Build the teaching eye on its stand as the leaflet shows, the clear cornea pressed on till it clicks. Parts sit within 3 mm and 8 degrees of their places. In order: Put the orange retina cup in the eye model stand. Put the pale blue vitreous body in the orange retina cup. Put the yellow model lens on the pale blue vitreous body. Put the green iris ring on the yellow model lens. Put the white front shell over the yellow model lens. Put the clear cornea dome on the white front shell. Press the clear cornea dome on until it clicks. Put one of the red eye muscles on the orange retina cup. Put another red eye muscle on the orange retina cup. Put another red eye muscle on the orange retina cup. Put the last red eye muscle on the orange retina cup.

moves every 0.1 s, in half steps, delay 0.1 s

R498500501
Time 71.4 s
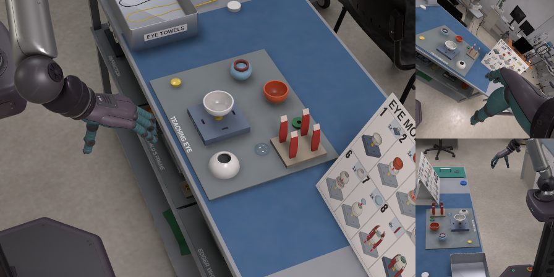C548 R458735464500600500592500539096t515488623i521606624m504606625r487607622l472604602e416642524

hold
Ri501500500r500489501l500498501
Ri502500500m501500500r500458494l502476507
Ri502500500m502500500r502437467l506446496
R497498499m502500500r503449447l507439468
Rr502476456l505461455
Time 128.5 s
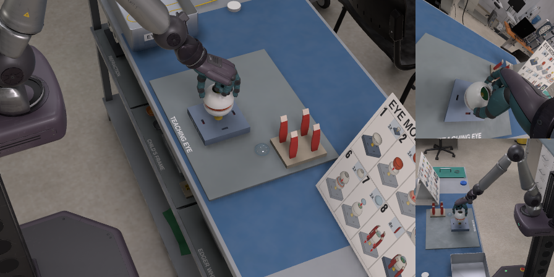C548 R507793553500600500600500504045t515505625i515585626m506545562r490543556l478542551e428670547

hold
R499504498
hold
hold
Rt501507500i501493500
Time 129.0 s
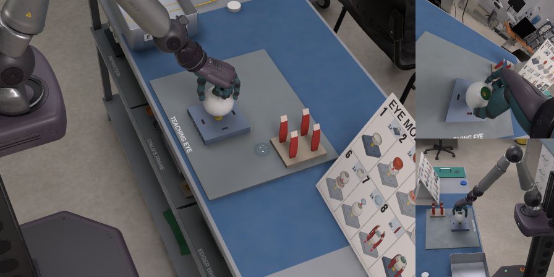C548 R507795553500600500600500504045t515505625i515585626m506545562r490543556l478542551e430671547

Rt501500500i500499500
Rt500498500i500502500
Rt500496500i500504500
Rt500493500i500509500m500499503r500499502l500499501
Rt500493500i500509500m500499506r500497503l500500503
Rt500497500i500506500r500498506l500499504
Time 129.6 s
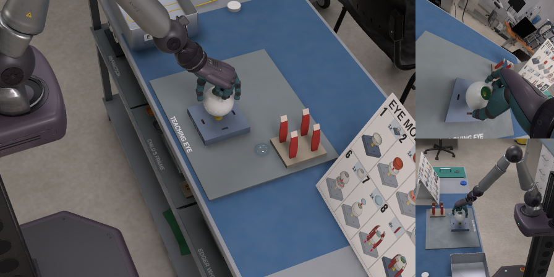C548 R507796553500600500600500504055t515498624i515593626m506545564r490542557l478541552e430671547

Rm500500506r500499504l501497504
Rm500500506l501498505
Rm500499505r500500502
Rr500500502
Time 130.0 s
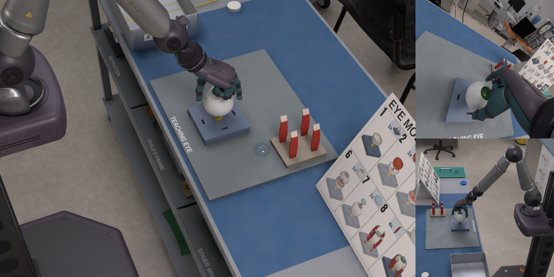C548 R507796553500600500600500504058t515497624i515597626m506544572r490540562l479539557e430671547

Rr500500502l500500502
Rm500500501r500500502
Rr500500502
R499494498t500506500i500495500r500500502
R499476498500502500500t500512500i500489500
R504454494500504500500t500511500
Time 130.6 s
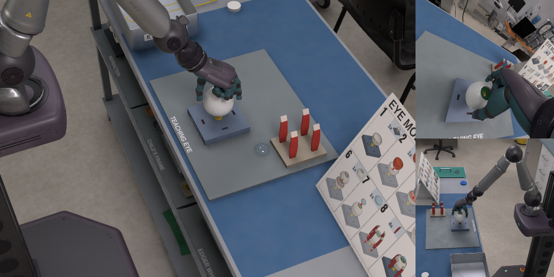C548 R507795553500600500600500504053t515500625i515594626m506543574r490540566l478539560e430671547

R524444474499516498500t500511500i500490500
R548448450500528500500t499500500i500501500
R564468437500540500500t500504500i500496500m500500499r500500499l501500499
R571490433500544500500m500501500r500500501l501500500
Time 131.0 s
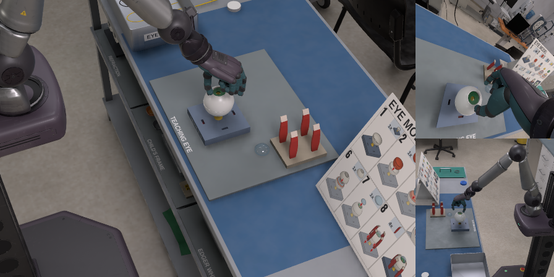C548 R512787548500600500600500493039t515510625i515585626m506543574r490540566l478539560e425669547

R567510435500546500500t500503500i500497500m500501500r500500501
R565524438500546500500t500503500i500496500m500500501r500500501
R561536440499546498500t500503500i500496500m500499500r500500499l500500499e564558555
R556550444499546498500t500502500i500497500r500500499l500500499
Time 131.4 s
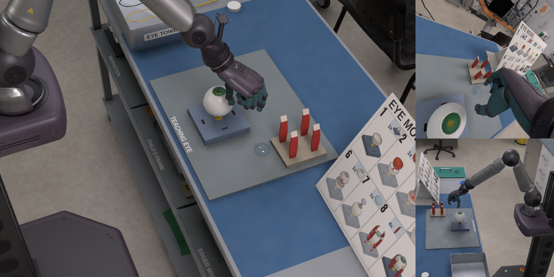C548 R524789537499600501594501467034t515513625i515580626m506544575r490540566l479539560e433674555

R548568450499546498500t500504499i500495499m500500499
R539582459499542498500t500500499i500500499l500500501
R525582473500532500500t500499500i500501500r500500501
R513570485500520500500m500500501
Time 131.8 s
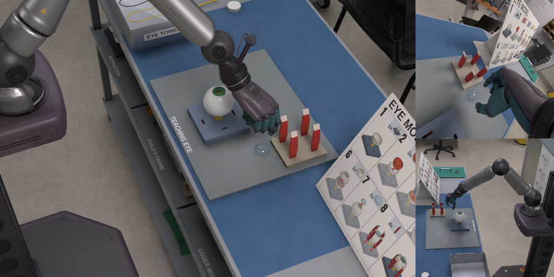C548 R532801530500600500583500444029t515516624i515577625m506544574r490540566l479539560e445687564

R504544494
R498522496499504498500
hold
hold
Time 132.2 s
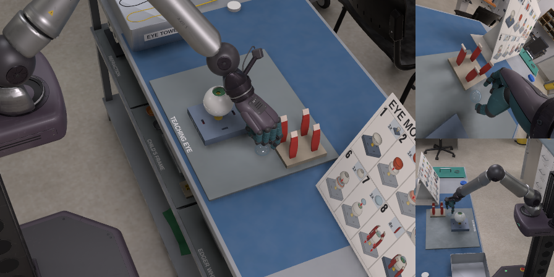C548 R533808528500600500579500438031t515515624i515579626m506543575r490540566l479539560e450695568

hold
R502512499
R502524499499500503500
R502534499
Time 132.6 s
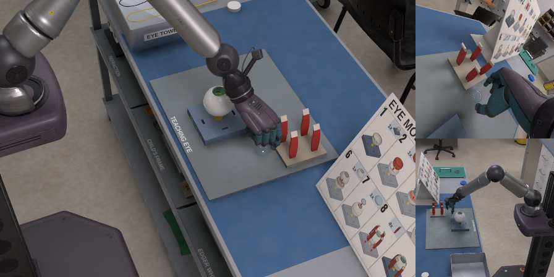C548 R533809528500600500579500438031t515515624i515579626m506543575r490540566l479539560e451696569

R502534499
R499528498
R499522498
hold
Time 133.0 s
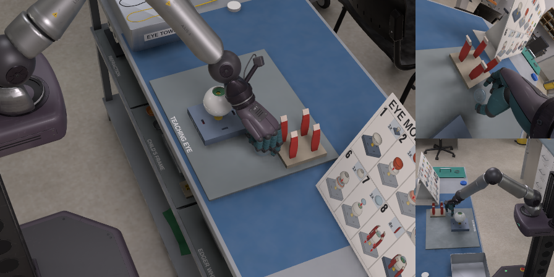C548 R534815529499600500579501438031t515515624i515579626m506543575r490540566l479539560e453700570

hold
hold
R497500499
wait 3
Rt500506500i500495500
hold
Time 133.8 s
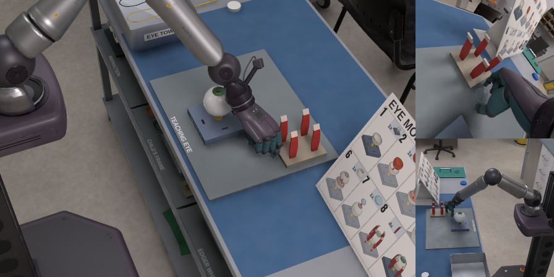C548 R533816529499600500579500438031t515515624i515579626m506543575r490540566l479539560e454701570

Ri500494500
Rt500504500i500494500
Rt500504500i500494500
Rt500504500i500494500
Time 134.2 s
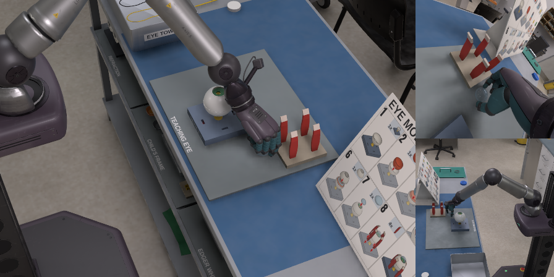C548 R533816529499600500579500438022t515521625i515572626m506543575r490540566l479539560e454701570

Rt500502499i500496499m500500499r500500499l500500499
Rt501507499i501492498m500500498r500500498l500500498
Rt501511498i502489497m500500497r500500497l501500497
Rt501512498m500500497r500500497
R499496498t501513497i501489497m500500497r500500497l501501497
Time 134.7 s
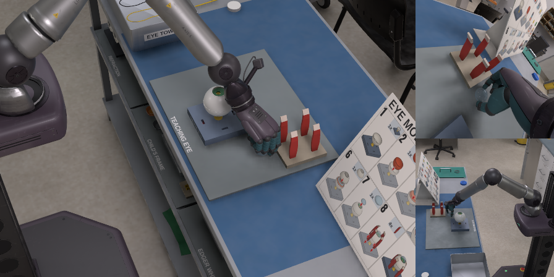C548 R533816529499600500579500438020t515521624i515569625m506544573r490540564l479539558e454701570

R499486498m500500497r500500497
R497470499500498500500i501489498m500500497r500500497l500500498
R493448503502492499500m500500497r500500497l500500498
R487428510502486499500
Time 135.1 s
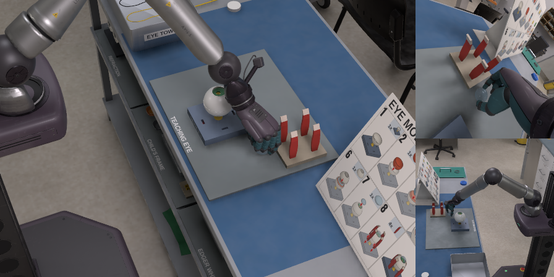C548 R533814528499600500579501438019t515522624i515569625m506544569r490540561l479540555e453700570

R472414521500476500500i501488497m500500497r500501497l500501498
R459406536500466500500
R445410549500460500500m500500497l500501498
R439416554500456500500
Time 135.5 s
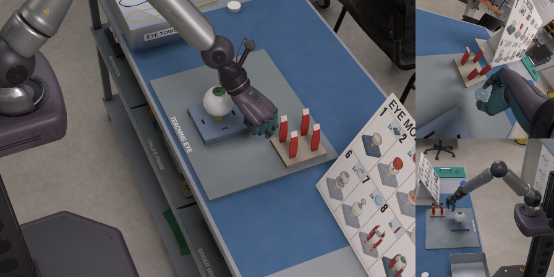C548 R530801532499600500586500449019t515522624i515569625m506544566r490541558l479540553e445688565

R430428560500454500500m500501498r499501499
R427434563500456500500
R423444567500458500500
R424456569501464502500r500501499l500501499
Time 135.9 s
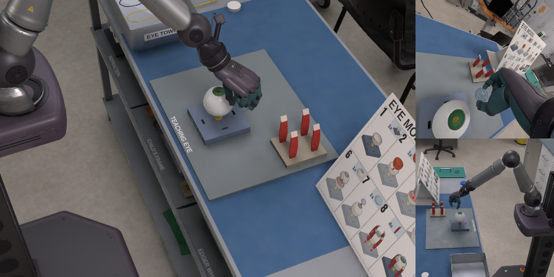C548 R519788542500600500596500472020t515522624i515569625m506544563r490542557l478541552e430673556

R436482557501472502500
R454502540501482502500
R475512522
hold
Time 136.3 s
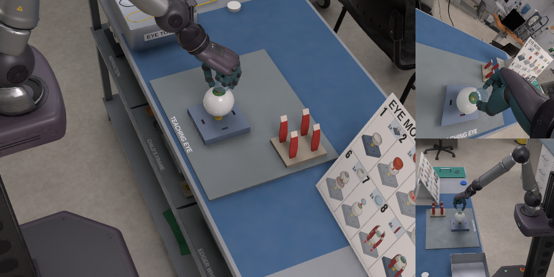C548 R508783552500600499599500490020t515522624i515569625m506545563r490542556l478542551e420668552

hold
R497500497502500499500
R497498497
hold
